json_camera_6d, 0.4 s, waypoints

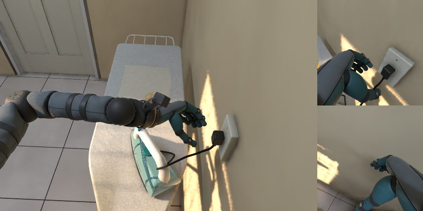R -32 198 131, -4 68 73, 100 5 1, 96, tips 15 -12 123, 21 106 124, 4 106 125, -13 107 122, -28 104 102. L 101 70 622, 67 68 30, -41 67 -61, 55, tips 15 -12 124, 21 -81 126, 4 -82 125, -12 -82 122, -27 -85 109. Camera 1653, 4 -68 -73
{"right": {"position": [-0.032, 0.198, 0.131], "rotation": [0.032, -0.730, 0.683, 0.999, 0.049, 0.005], "gripper": 0.096, "thumb": [0.015, -0.012, 0.123], "index": [0.021, 0.106, 0.124], "middle": [0.004, 0.106, 0.125], "ring": [-0.013, 0.107, 0.122], "little": [-0.028, 0.104, 0.102]}, "left": {"position": [0.101, 0.070, 0.622], "rotation": [0.616, -0.287, -0.733, -0.413, 0.675, -0.611], "gripper": 0.055, "thumb": [0.015, -0.012, 0.124], "index": [0.021, -0.081, 0.126], "middle": [0.004, -0.082, 0.125], "ring": [-0.012, -0.082, 0.122], "little": [-0.027, -0.085, 0.109]}}

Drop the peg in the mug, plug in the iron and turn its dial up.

{"right": {"position": [-0.031, 0.198, 0.130], "rotation": [0.032, -0.730, 0.683, 0.999, 0.049, 0.006], "gripper": 0.096, "thumb": [0.015, -0.012, 0.123], "index": [0.021, 0.106, 0.124], "middle": [0.004, 0.106, 0.125], "ring": [-0.013, 0.107, 0.122], "little": [-0.028, 0.104, 0.102]}, "left": {"position": [0.087, 0.072, 0.637], "rotation": [0.704, 0.070, -0.706, -0.637, 0.502, -0.585], "gripper": 0.055, "thumb": [0.015, -0.011, 0.125], "index": [0.021, -0.082, 0.126], "middle": [0.004, -0.081, 0.126], "ring": [-0.012, -0.082, 0.122], "little": [-0.027, -0.085, 0.109]}}
